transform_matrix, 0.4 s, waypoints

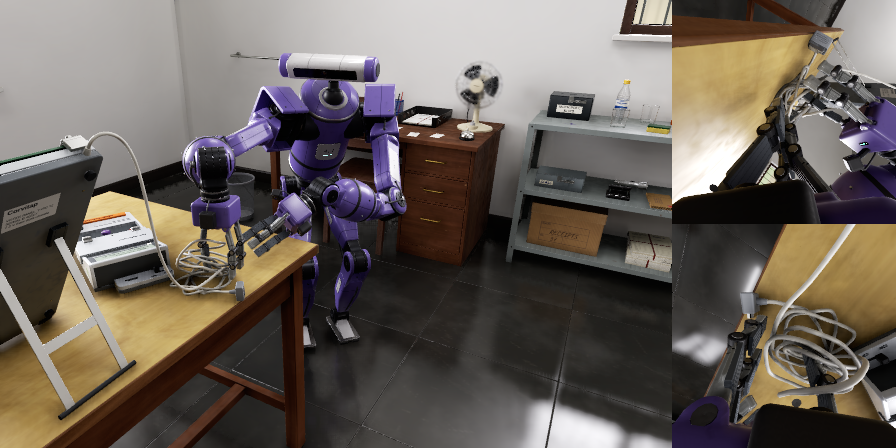R 754 -445 821, 4 -1 -100, -44 -90 -1, 60. L 658 -355 821, 35 -86 -38, 73 0 68, 0. Camera 1815 -473 1376, -88 26 -40, 28 96 1
right matrix: 0.899 -0.435 0.040 0.754 -0.435 -0.900 -0.006 -0.445 0.039 -0.012 -0.999 0.821; gripper: 0.060
left matrix: 0.587 0.731 0.348 0.658 0.515 -0.005 -0.857 -0.355 -0.625 0.682 -0.379 0.821; gripper: 0.000

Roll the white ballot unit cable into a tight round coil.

right matrix: 0.893 -0.434 0.119 0.754 -0.434 -0.901 -0.025 -0.445 0.118 -0.029 -0.993 0.857
left matrix: 0.587 0.731 0.349 0.658 0.515 -0.005 -0.857 -0.356 -0.625 0.682 -0.379 0.821
